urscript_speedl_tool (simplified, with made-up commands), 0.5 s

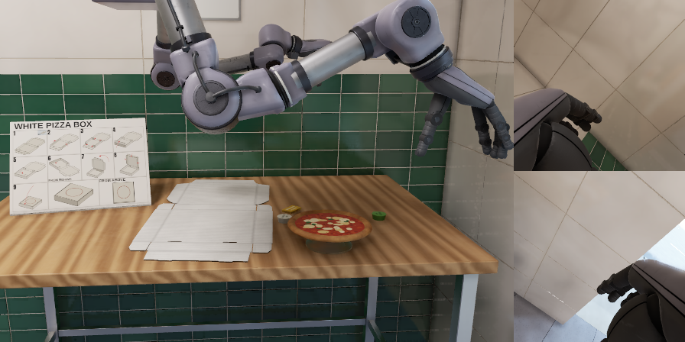R 326 163 804, 0 100 0, 100 0 7, 96, tips 15 -12 123, 26 105 124, 5 106 125, -16 106 122, -40 102 103. L 235 75 1574, 55 78 31, -77 61 -16, 96, tips 15 12 123, 26 -105 124, 5 -106 125, -16 -106 122, -40 -102 103. Base. Camera 506, 0 24 97, 100 0 0

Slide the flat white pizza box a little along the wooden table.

right: speedl(in_tool([0.000, 0.000, 0.000, 0.00, 0.00, 0.00]), a=5)
right: rq_move(0)
right: set_thumb([0.000, 0.000, 0.000])
right: set_index([0.000, 0.000, 0.000])
right: set_middle([0.000, 0.000, 0.000])
right: set_ring([0.000, 0.000, 0.000])
right: set_little([0.000, 0.000, 0.000])
left: speedl(in_tool([0.188, 0.042, -0.171, 0.67, 0.30, 0.68]), a=5)
left: rq_move(0)
left: set_thumb([0.000, 0.000, 0.000])
left: set_index([0.000, 0.000, 0.000])
left: set_middle([0.000, 0.000, 0.000])
left: set_ring([0.000, 0.000, 0.000])
left: set_little([0.000, 0.000, 0.000])
set_base([0.000, 0.000, 0.000])
